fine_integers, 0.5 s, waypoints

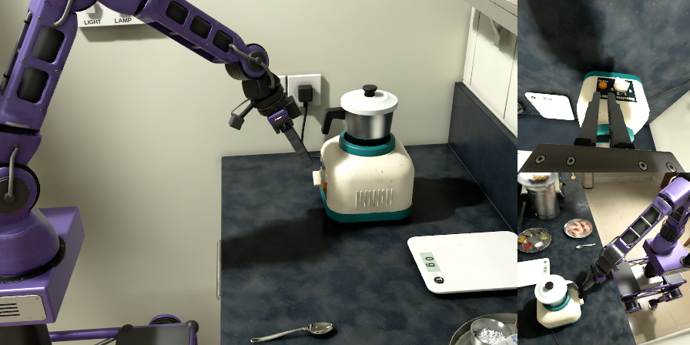R 568 190 140, 47 0 -88, -2 100 0, 13. Camera 435 -931 727, 3 88 -48, 100 -5 -4
56782,18954,13980,-240,26554,3,1270

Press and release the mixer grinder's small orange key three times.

56961,18532,12580,-137,26213,-7,0
